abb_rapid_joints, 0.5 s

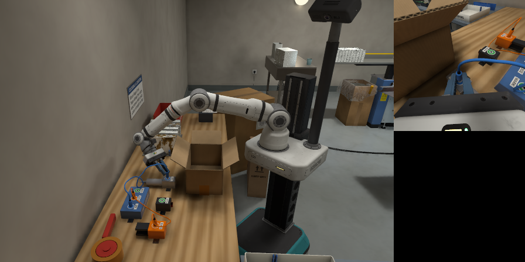R joints 44 71 59 36 96 -149, 553 -298 79, -2 84 -54, 100 4 2, 13. Torso joints 549. Base. Camera 1218 620 841, -63 -65 -43, -72 70 -1
MoveAbsJ [44.2,71.3,59.3,36.1,95.9,-149.0], vmax, fine, tool0;
g_MoveTo 13.3;
Set_torso [549.1];
Set_base [0.0,0.0,0.0];

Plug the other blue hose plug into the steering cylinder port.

MoveAbsJ [44.0,73.3,58.1,35.6,94.3,-149.1], vmax, fine, tool0;
g_MoveTo 0.0;
Set_torso [548.0];
Set_base [0.2,0.0,0.0];
